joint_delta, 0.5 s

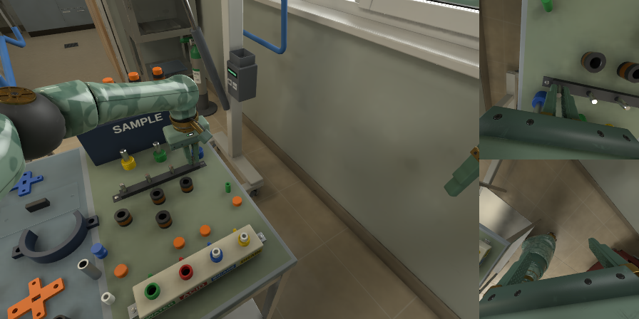R joints 98 74 -75 115 144 -131 90, 405 -369 1079, 0 0 -100, -1 -100 0, 110. L joints 95 18 -111 53 126 -85 93, 617 185 891, 0 0 -100, -57 82 0, 10. Torso joints 328. Base. Head 5 45. Camera 151 7 1366, 70 6 -71, 9 -100 0

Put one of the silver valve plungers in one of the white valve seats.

R505500500499506495503500 L616554487717535460593490 T498 B500500500
